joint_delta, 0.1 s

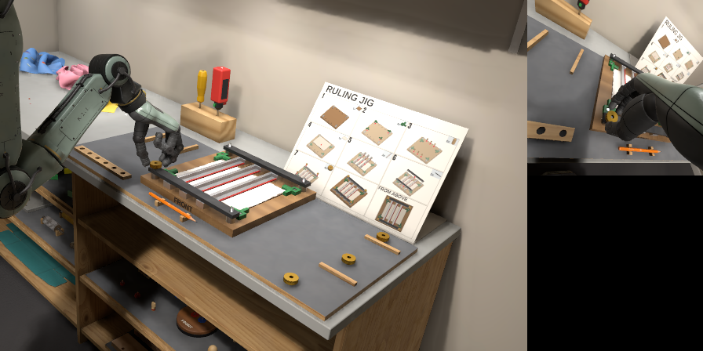R joints -10 -9 137 -17 -96 23, 460 24 844, -2 0 -100, 94 -34 -2, 27, tips 19 33 149, 31 80 150, 8 80 151, -13 51 67. Torso joints 591. Base. Camera -349 -937 1406, 72 55 -42, 64 -75 12

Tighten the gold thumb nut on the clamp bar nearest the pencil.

R581489508646540308503t500499500i500502500m500502500r500498506 B500500500
